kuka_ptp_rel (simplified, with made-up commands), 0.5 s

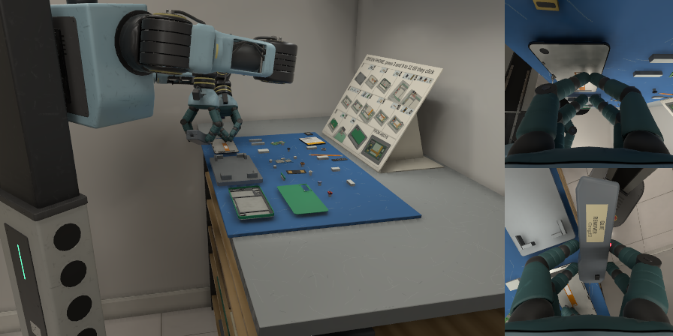R joints 79 15 -89 97 91 -98 -40, 362 -9 73, -22 -11 -97, -53 85 2, 32, tips 19 -19 130, 19 29 131, -19 32 133, -19 -21 131. L joints 67 15 -73 52 -74 88 -7, 499 20 42, -40 -50 -76, 77 -63 1, 0, tips 18 8 130, 19 -6 129, -19 -8 131, -19 9 131. Torso joints 710. Base. Camera -466 -881 401, 72 60 -33, 64 -77 -1

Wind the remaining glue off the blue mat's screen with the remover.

R: PTP_REL {A1 -0.09, A2 0.37, A3 -0.04, A4 0.52, A5 -0.07, A6 0.06, A7 0.15}
R: GRIP(16.8)
L: GRIP(1.9)
